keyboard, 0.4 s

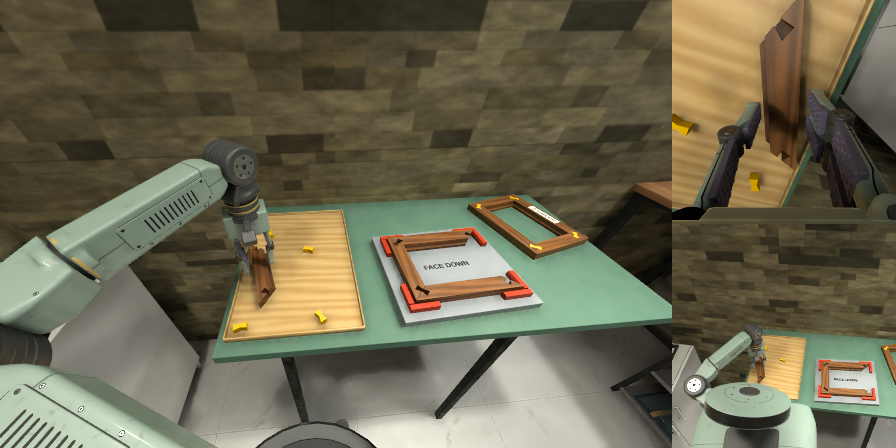R -186 431 405, 0 100 0, -93 -1 -36, 45. Base. Camera 489, 0 62 78, 100 0 0

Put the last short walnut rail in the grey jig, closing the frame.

> f17
